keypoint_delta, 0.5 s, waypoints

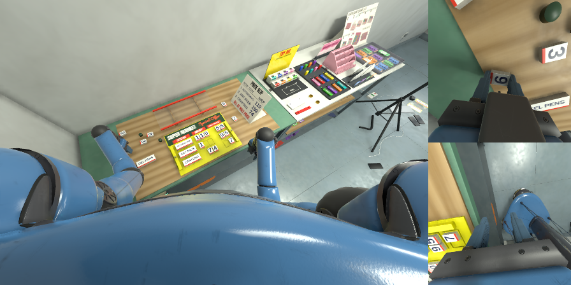R 226 778 311, 0 100 0, 49 0 -87, 47. L -545 819 349, 0 100 0, 100 0 -4, 39. Base. Camera 1667, 0 90 44, 100 0 0

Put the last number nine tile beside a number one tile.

R500500500 L537460503490500509509500492 B500500500
